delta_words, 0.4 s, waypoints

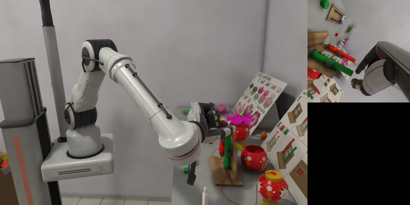R 230 285 703, 91 13 39, -39 0 92, 6, tips 21 47 176, 22 86 178, 9 61 105, -14 57 93, -31 56 84. Camera 1285, -1 26 96, 100 5 0

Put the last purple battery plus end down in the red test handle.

R left 23 up 10 away 12 tipnear 1 cw 2 tipleft 7 close 1t500500500i500499500m500500500r500500500l500500500
